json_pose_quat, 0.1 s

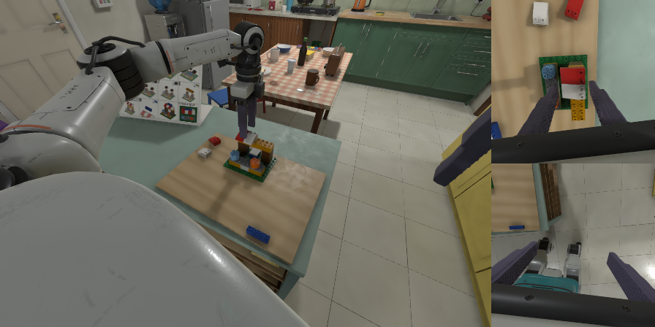R 363 -84 370, 0 0 -100, 0 -100 0, 128. L 536 399 138, 0 0 -100, 95 30 0, 58. Base. Head 41 45. Camera 131 53 511, 53 46 -71, 66 -75 0
{"right": {"position": [0.363, -0.084, 0.370], "rotation": [0.001, -1.000, 0.000, 0.000], "gripper": 0.128}, "left": {"position": [0.536, 0.399, 0.138], "rotation": [0.000, -0.593, -0.805, 0.000], "gripper": 0.058}, "base": [0.000, 0.000, 0.000], "head": [0.720, 0.792]}

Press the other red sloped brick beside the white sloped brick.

{"left": {"position": [0.531, 0.436, 0.138], "rotation": [0.000, -0.486, -0.874, 0.000]}}
